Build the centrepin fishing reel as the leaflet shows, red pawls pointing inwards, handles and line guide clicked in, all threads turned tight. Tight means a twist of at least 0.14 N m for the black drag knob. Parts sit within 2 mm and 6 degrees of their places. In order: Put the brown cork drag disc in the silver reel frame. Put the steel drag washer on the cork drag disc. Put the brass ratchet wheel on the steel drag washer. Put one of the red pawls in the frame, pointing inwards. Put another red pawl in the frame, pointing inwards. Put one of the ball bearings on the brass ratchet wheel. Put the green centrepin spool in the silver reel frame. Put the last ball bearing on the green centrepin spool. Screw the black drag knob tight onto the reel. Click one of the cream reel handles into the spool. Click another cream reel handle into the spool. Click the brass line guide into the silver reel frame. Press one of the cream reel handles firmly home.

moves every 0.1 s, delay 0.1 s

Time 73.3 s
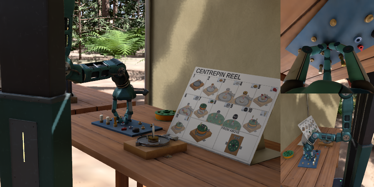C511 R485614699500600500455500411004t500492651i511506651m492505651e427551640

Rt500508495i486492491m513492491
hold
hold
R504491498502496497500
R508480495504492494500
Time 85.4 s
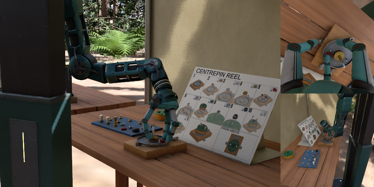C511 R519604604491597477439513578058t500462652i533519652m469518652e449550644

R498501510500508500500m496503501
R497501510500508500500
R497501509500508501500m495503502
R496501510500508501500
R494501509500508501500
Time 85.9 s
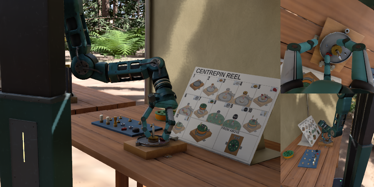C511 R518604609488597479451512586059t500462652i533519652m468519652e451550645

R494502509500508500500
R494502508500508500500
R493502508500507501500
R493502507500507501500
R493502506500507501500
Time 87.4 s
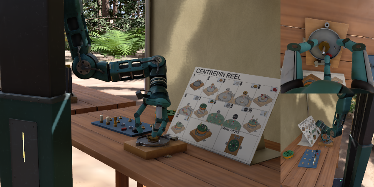C511 R511604617483597484476512596061t500462652i533519652m465520653e451550646

R500493500m502499499
R500497500m503498499
hold
hold
R501500501501499500500t500503500i498499500m503498500
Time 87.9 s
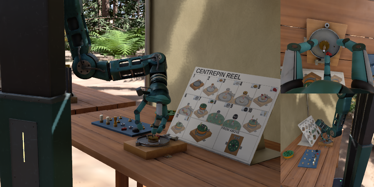C511 R511601617482597484476512596060t500462652i533519652m466520653e451550646

R502500501502497499500t500508500i493496500m507496500
R503499502503495498500t500512500i490494500m511494500
R503499504504493496500t500511500i490494500m510494500
R505500506506490495500t500504499i495497499m506497498
R506500507507487494500t500501500i499500500m502499500
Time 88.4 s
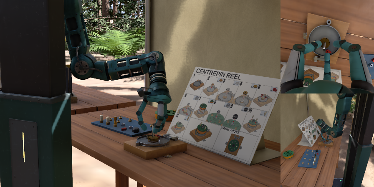C511 R513601618488598487468508594037t500474652i523513652m476514653e449550646

R507500507507487494500t500502499i498499499m503498499
R507501507507488495500t500508498i491495497m509495497
R505502505506490496500t500501500i499500500m501500500
R504502504505493496500t500504499i494497498m506497498
R503501503503496498500t500497502i503502502m496502502
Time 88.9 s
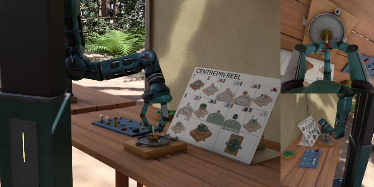C511 R516601622498600498449501586026t500478651i518511651m482510651e444551646

R501501501502498499500t500498501
R500501500
hold
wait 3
R500501500t500505500i496497500m505497500
R500503500t500511500i491495500m510494500
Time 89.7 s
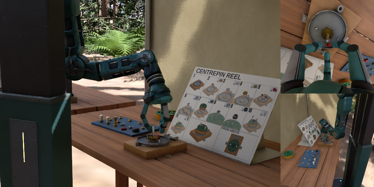C511 R517602622500600500447500585032t500476652i521512652m479512652e443551646

R501506501500502500500t500503500i498499500m502499500
R501509501500504500500t500506498i492495497m508496497
R502511501500504500500t500503500i497498500m503498500
R501511501500503500500
R501508500t500503501i498499501m502499501
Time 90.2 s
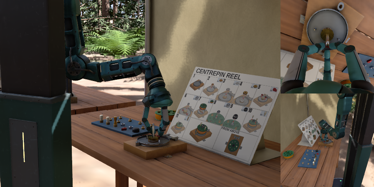C511 R517606623500600500451500587013t500485651i512507651m487507651e443551646

R500505500t500503499i495497498m505497498
Rt500507497i491495495m509495495
Rt500504498i494496497m507496497
hold
hold
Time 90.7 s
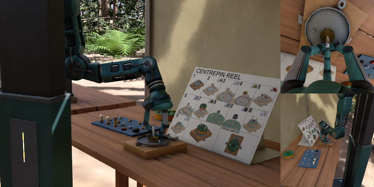C511 R518608623500600500452500588006t500489651i510506651m490506652e444551646

R500499500
R500496500m505497497
R499489500t500503499i495497498m505497497
R500481500t500503499i495497498m505497497
R500475500t500504498i494497497m506497497
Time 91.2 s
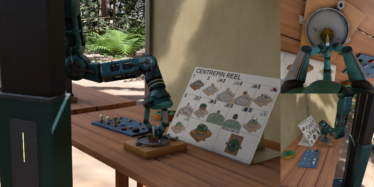C511 R518605623500600500452500587001t500490651i508504651m493504651e444551646

R500472499t500505498i493496496m507496496
R500473495499499499500t500503498i495497497m504497497
R501476490498498497500t500501499i497498498m503499498
R501484483499497498500i499499499m501499499
R501492478500496499500t500500501
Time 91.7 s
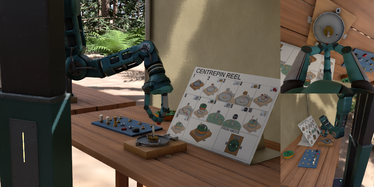C511 R518592620502600499450502587001t500490651i508504651m493504651e444551645

R502498476500495500500t500501500i497499499m502499499
R502502477500495500500t500503499i496498498m504498498
R502508482500496502500t500502499i497498499m503498499
R501513488500497503500t500500499i499499499m501499499
R500516494t500499500i500500499
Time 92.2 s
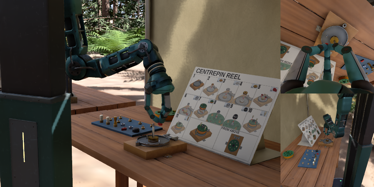C511 R518591609502600500444501583001t500491651i508504651m493504651e446551643

R500517498i501500500m499500500
R499516500500500500500i499500500m501499500
R500513501t500498502i503502502m497502502
R500508500
R500503500
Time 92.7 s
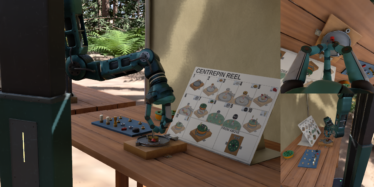C511 R518600608500600500442500582003t500489651i508505651m492505651e446551643

hold
hold
Rt500495499i504502500m496502500
hold
Rt500495499i504502500m496502500
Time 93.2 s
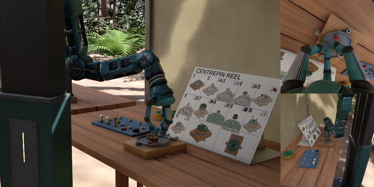C511 R518600608500600500442501582011t500486652i512507652m488507652e446551643

Rt500493500i504503500m496502500
Rt500492501i505503500m495503500
Rt500491501
Rt500490501
Rt500490501
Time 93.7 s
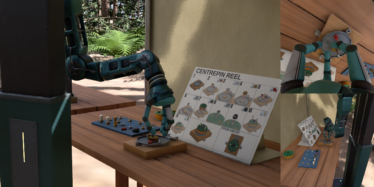C511 R518600608500600500442501582028t500474653i518511652m482510652e446551643

Rt500490501
Rt500490500
Rt500490500
Rt500490500
Rt500495500
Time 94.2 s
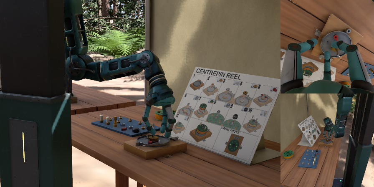C511 R518600608500600500442500582040t500459654i519511652m482511652e446551643

R499500500500501500500t500495500
R499500499500503500500t500496500
R498500499500507500500t500496500
R497500499500510500500t500496499
R496500499500513500500t500496499
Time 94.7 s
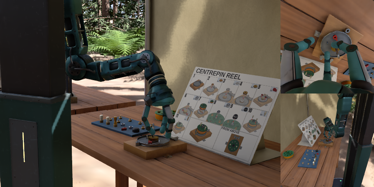C511 R518600607500600500448500586045t500451654i519511652m482511652e446551643

R495500498500515500500t500496499
R494500497500518500500t500495499
R493500497500519500500t500496500
R494500498500519501500
R494500498500519501500
